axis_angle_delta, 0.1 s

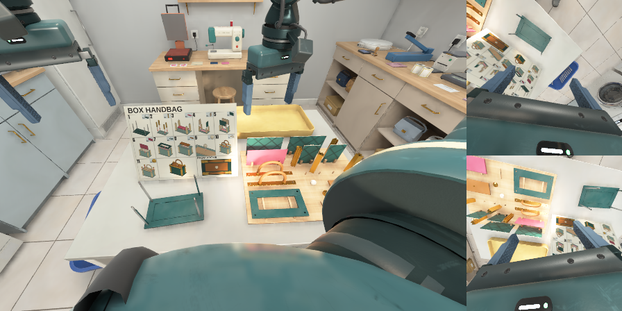R 385 -298 381, 1 0 -100, 6 100 0, 110. L 490 81 426, 0 0 -100, 0 100 0, 110. Base. Head -29 46. Camera 100 -39 586, 61 -34 -72, -49 -87 0

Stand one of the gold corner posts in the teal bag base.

right position: 0.0 -2.3 0.4; rotation: -0.11 -0.20 -0.97 7.2
left position: 0.0 0.0 0.0
head: 0.1 0.0
